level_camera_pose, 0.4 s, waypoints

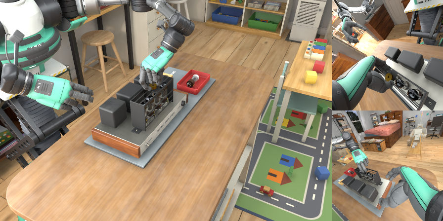R -251 469 702, 24 70 67, 94 0 -33, 65, tips 15 7 124, 24 87 125, 6 87 125, -10 40 66, -22 39 60. L -49 553 880, 0 100 0, 85 0 53, 19, tips 15 -28 124, 24 -61 125, 6 -63 125, -10 -43 56, -22 -42 51. Base. Camera 738, 0 60 80, 100 0 0
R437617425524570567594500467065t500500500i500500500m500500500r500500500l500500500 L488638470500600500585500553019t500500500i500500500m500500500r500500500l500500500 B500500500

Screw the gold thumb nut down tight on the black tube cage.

R437617426524570567594499467066i500501500 L488637470500600500585500552005t500493499i499504500m500503499r500500501l501501500
